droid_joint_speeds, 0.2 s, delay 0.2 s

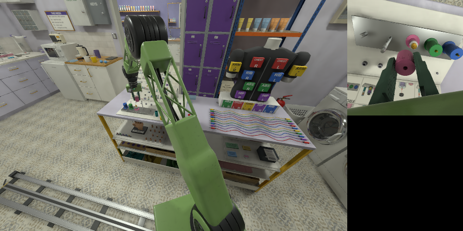R joints -16 40 86 -1 54 -160, 907 243 970, 1 -1 -100, 7 100 -1, 31. Torso joints 564. Base. Head -16 40. Camera 22 172 1495, 74 -21 -64, -27 -96 0

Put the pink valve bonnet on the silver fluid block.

[-0.04, 0.06, 0.01, -0.01, -0.07, 0.02, 0.73, 0.000, 0.000, 0.000, 0.00, 0.00, 0.00]
